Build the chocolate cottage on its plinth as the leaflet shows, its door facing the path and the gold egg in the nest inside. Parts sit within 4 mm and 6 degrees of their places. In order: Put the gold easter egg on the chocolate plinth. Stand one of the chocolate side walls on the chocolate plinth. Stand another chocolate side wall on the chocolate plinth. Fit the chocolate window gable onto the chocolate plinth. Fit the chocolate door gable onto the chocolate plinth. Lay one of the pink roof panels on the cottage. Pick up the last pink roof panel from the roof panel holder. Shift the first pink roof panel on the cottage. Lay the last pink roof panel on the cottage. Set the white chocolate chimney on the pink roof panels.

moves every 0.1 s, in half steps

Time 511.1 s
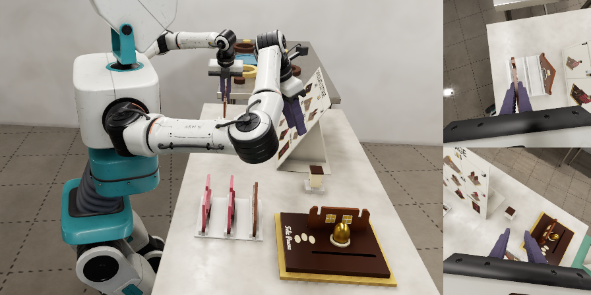C528 R555622501538591515538500407040e516589423 L506648626503595530600499492008e441597644

L454450476e473448503
L469466485e481466501
L484482491e491482499
Le498492499
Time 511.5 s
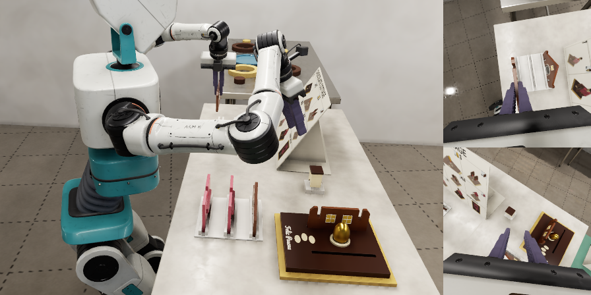C528 R555622501538591515538500407040e516589423 L500642623502596529600500493008e436589644

hold
hold
B500500498
B500500492
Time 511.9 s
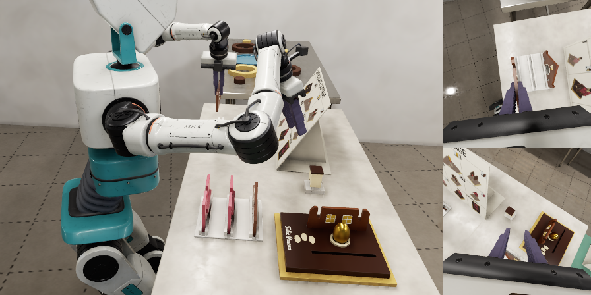C528 R555622501538591515538499407040e516589423 L501642623502596529600500492008e437589644

B500500483
B500500474
L501500498 B500500465
R499500497 B500500456
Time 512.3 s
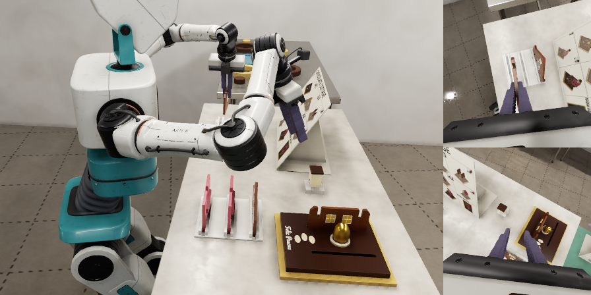C528 R554622489539591511529499404040e509589416 L510642615505596529599500484008e447589642

L501498498 B500500448
L501498498 B500500442
R501500498 L501498498 B500500436
B500500431
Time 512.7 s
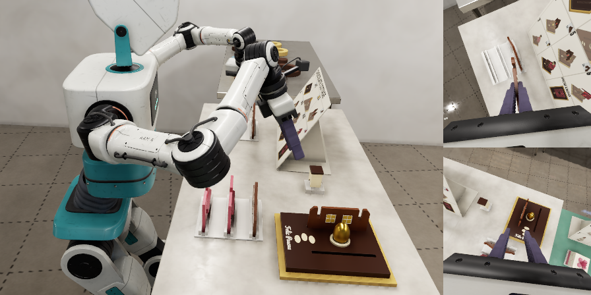C528 R548622467540591505514500401040e491589401 L526642599509596528595500468008e469589635

L501498498 B500500427
R498500499 B500500423
B500500420
B500500419
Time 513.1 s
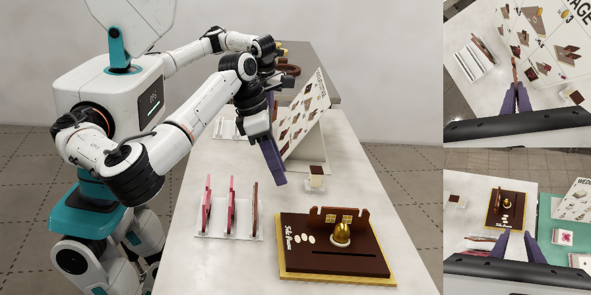C528 R535622438540591496491500400040e463589387 L543642571515596525585500447008e497589619

B500500419
L500500500498502499500 B500500420
B500500422
B500500425
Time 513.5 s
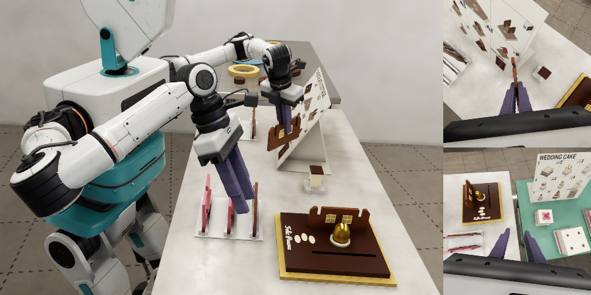C528 R511622409538591485464500407040e432589380 L555642535522596519567500426008e521589597

B500500428
B500500433
B500500439
B500500446
